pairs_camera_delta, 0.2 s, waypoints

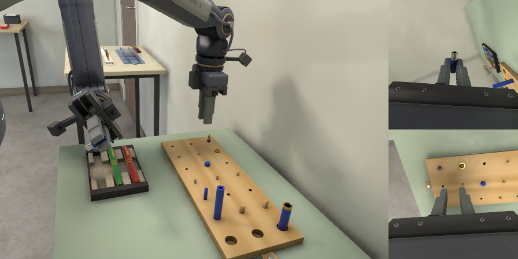R 28 -32 732, -7 90 42, 35 42 -84, 22. L -158 19 494, 35 42 -83, 41 73 55, 10. Base. Camera 374, 6 -90 -43

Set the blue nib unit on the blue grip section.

R: position x=+12 y=+15 z=+42 rotation rx=+0.3 ry=+0.1 rz=-0.3 | L: position x=+0 y=+0 z=+0 rotation rx=+9.2 ry=+10.8 rz=-21.2 grip=-10 | base forward=+0 left=+0 turn_left=+0.0
